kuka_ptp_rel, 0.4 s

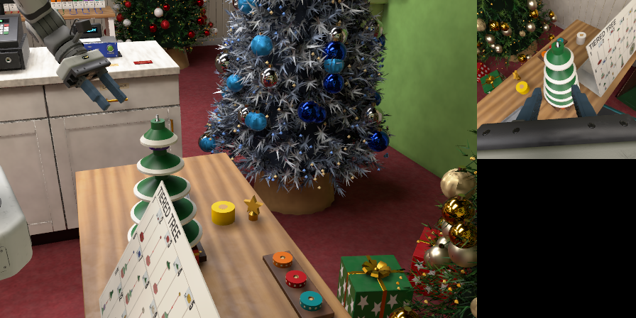R joints -45 13 131 -54 63 -39, 412 125 1095, 39 -63 -68, -85 -52 -1, 48. Torso joints 572. Camera 83 -911 1429, 49 77 -41, 84 -54 0

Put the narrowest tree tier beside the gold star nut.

PTP_REL {A1 8.25, A2 -1.36, A3 3.03, A4 -7.51, A5 -3.61, A6 -0.59}
